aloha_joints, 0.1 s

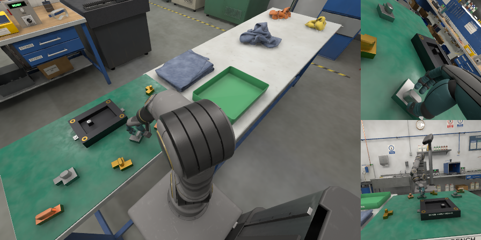R joints 39 -9 19 142 60 35 -95, 378 -15 44, 0 0 -100, 88 48 0, 26, tips 13 19 104, 20 58 105, 5 59 105. Torso joints 484. Base. Camera -7 106 599, 44 -43 -79, -70 -71 0
[0.676, -0.164, 0.337, 2.475, 1.039, 0.614, -1.654, 0.33, 0.013, 0.019, 0.104, 0.020, 0.058, 0.105, 0.005, 0.059, 0.105, 0.484, 0.000, 0.000, 0.000]

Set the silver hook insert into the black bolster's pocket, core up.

[0.668, -0.134, 0.332, 2.486, 1.079, 0.585, -1.705, 0.22, 0.013, 0.024, 0.104, 0.020, 0.054, 0.105, 0.005, 0.054, 0.105, 0.484, 0.000, 0.000, 0.000]
